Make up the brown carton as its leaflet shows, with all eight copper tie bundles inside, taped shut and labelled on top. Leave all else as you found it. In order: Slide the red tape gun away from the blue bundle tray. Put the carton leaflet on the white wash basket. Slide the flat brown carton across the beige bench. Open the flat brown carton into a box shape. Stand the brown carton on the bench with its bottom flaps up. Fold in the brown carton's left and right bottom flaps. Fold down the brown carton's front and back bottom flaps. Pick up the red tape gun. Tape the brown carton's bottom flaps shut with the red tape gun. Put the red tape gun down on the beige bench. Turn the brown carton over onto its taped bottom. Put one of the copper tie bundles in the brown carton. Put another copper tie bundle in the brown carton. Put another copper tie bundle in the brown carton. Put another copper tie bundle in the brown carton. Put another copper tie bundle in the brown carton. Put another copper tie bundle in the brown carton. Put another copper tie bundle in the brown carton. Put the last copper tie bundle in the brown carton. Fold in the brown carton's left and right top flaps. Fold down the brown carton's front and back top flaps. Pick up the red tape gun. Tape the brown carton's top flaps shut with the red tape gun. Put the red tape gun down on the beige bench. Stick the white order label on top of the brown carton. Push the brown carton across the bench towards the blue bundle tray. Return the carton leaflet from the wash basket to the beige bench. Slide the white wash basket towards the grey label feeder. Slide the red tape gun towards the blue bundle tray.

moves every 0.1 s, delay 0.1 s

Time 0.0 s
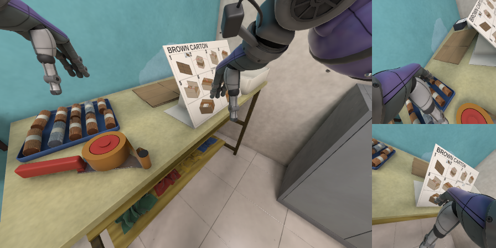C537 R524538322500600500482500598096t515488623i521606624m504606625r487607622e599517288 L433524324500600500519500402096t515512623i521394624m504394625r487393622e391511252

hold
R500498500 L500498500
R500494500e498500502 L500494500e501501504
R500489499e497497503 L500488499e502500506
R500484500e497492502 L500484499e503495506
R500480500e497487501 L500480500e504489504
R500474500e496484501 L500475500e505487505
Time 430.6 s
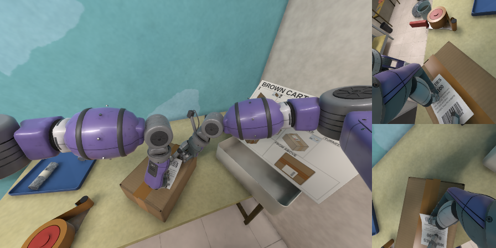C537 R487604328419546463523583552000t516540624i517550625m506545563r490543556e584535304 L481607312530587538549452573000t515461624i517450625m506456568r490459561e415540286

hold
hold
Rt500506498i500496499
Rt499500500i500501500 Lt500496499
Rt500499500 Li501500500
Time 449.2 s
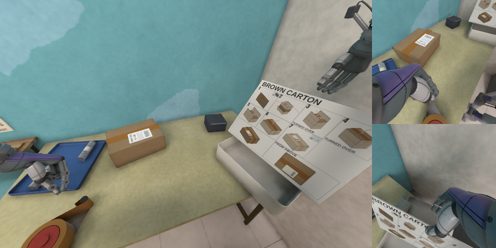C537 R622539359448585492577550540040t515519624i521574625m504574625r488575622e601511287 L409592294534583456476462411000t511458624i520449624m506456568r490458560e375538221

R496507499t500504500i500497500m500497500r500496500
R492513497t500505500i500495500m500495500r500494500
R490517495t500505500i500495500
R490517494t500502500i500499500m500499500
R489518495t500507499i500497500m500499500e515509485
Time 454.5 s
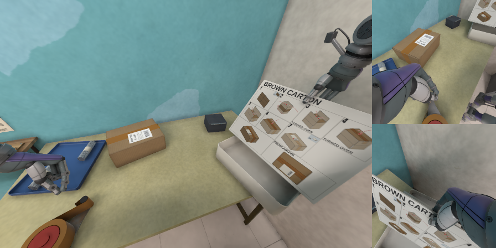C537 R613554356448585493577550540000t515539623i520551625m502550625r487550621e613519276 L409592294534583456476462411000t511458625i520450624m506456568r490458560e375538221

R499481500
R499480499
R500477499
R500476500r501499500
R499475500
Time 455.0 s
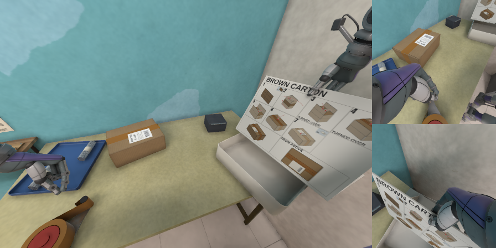C537 R613545356449585493577550540000t515539624i520551625m502550625r488549620e611516278 L409592294534583456476462411000t511458625i520450624m506456568r490458560e375538221

R499476500
R500483500
R500493499
hold
hold
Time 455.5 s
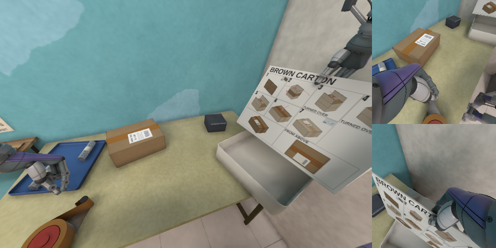C537 R613536356449585493577550540000t515539624i520551625m502550625r488549620e607511280 L409592294534583456476462411000t511458625i520450624m506456568r490458560e375538221

hold
hold
R500500500
hold
R500500500
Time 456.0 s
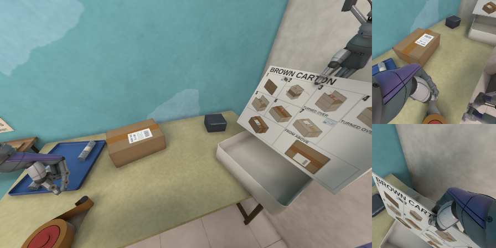C537 R613536356449585493577550540000t515539624i520551625m502550625r488549620e607511280 L409592294534583456476462411000t511458625i520450624m506456568r490458560e375538221

hold
hold
R477496494500494500500
R453493489501489499500t503531484i499480490m503488493e509501487
R440490485502485498500e508498487
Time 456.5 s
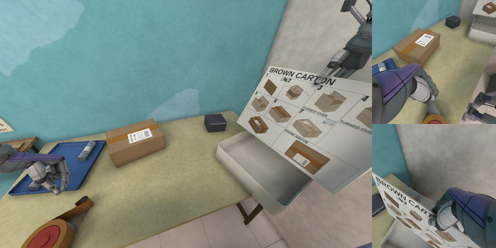C537 R611536355449585492576550542000t515539624i520551625m502550625r488549620e608512279 L409592294534583456476462411000t511458625i520450624m506456568r490458560e375538221

R439490485502485498500m502489494
R440491486501485499500m498491496
R440491486501485499500i499481490m497492496
R441492486500485499500
R440493486500485500500m501489494r500498499
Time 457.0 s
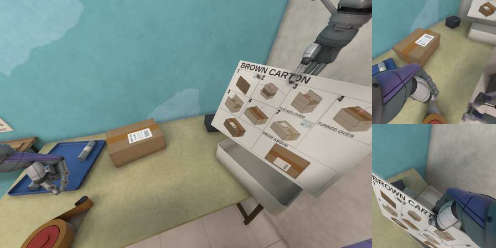C537 R581532347456588482564545562000t515539624i520551625m504551626r488550621e610510276 L409592294534583456476462411000t511458625i520450624m506456568r490458560e375538220

R440493486500484500500e488488509
R441495486499484500500e485486511 Lt502498499
R441495487499484500500e482484512
R441497487499484500500
R442498488499484501500 Li500501500
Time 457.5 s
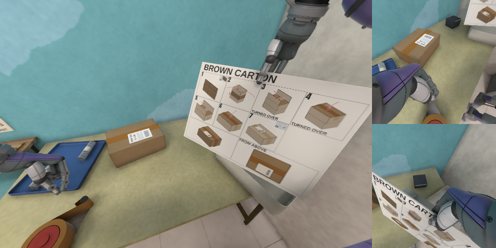C537 R554530341463589472548544576000t515539624i520551625m504550625r488550621e603504282 L409592294534583456476462411000t511458624i520450624m506456568r490458560e375538221

R440500487498483501500
R440502488498482501500
R440504488498482501500e468490519
R442509489497481502500e467493519 Li500501499
R444514490496481502500e466498520
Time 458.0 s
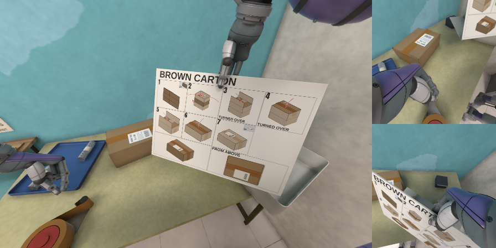C537 R521530333474588460520546587000t515539624i520551625m504550625r488549620e589499291 L409592294534583456476462411000t511458624i520449624m506456568r490458560e375538221

R446521492495480503500e466504521
R449527493495479503500
R457536496494479503500
R462542498494479503500
R468550500493480503500
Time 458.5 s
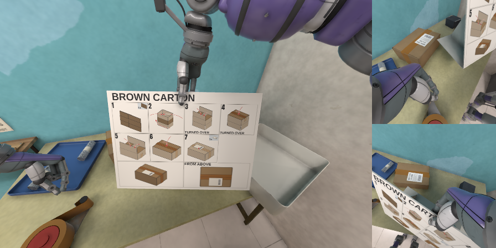C537 R495542328488583446487553584000t515539624i520551625m504550625r488549620e572502302 L409592294534583456476462411000t511458624i520449624m506456568r490458560e375538221

R475548502494482502500
R485533501496488502500
R494513500498495501500
hold
hold
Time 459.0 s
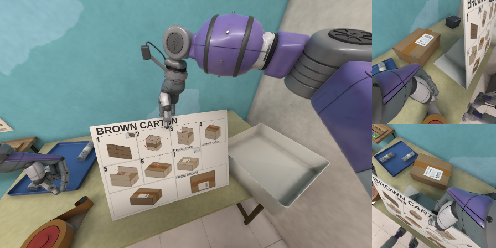C537 R484560328501578437465559573000t515538624i520551625m504550625r488549620e562513309 L409592294534583456476462411000t511458624i520449624m506456568r490458560e375538220

hold
hold
R501499501
hold
hold
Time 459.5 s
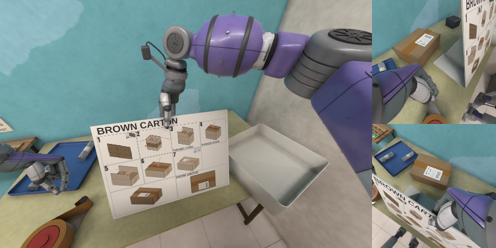C537 R484560328500578437465559573000t515538624i520551625m504550625r488549620e562513309 L409592294534583456476462411000t511458624i520449624m506456568r490458560e375538220

hold
R500506500499500499500
R501513500t504532483i499482491r499500500
R501518500498499499500e499505501
R502516500
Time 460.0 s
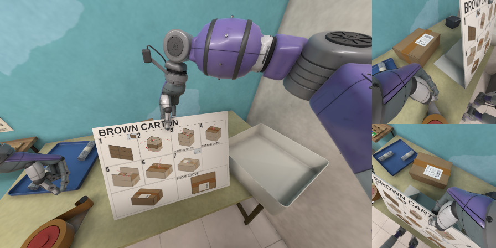C537 R485562328501578437466559573000t515538624i520551625m504550625r488549620e562515309 L409592294534583456476462411000t511458624i520449624m506456568r490458560e375538221

R501516500499499499500
R502518500499500498500
R501517500499500499500
R501516500498500499500
R501510500
